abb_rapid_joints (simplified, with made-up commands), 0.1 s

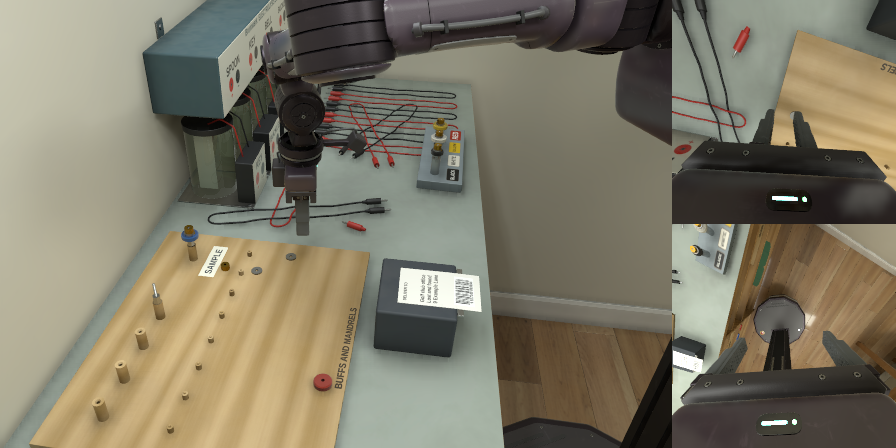R joints 158 23 -123 137 -43 41 -157, 299 -67 323, 0 0 -100, 0 -100 0, 110. L joints 91 92 -115 103 -66 -5 -10, 339 487 67, 0 -1 -100, -94 33 -1, 27. Torso joints 824. Base. Camera -436 731 635, 76 -30 -58, -36 -93 1
T_ROB_R: MoveAbsJ [157.9,23.0,-122.9,136.6,-42.8,41.1,-157.0], v10, fine, tool0;
T_ROB_R: g_MoveTo 110.0;
T_ROB_L: MoveAbsJ [91.3,92.3,-115.2,102.7,-66.3,-5.0,-9.9], v10, fine, tool0;
T_ROB_L: g_MoveTo 27.1;
Set_torso [824.3];
Set_base [0.0,0.0,0.0];

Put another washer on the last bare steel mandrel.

T_ROB_R: MoveAbsJ [157.9,23.0,-123.0,136.6,-42.9,41.1,-157.1], v10, fine, tool0;
T_ROB_L: MoveAbsJ [89.2,93.6,-116.1,99.8,-63.3,-4.2,-3.2], v200, fine, tool0;
Set_base [0.0,0.1,0.0];
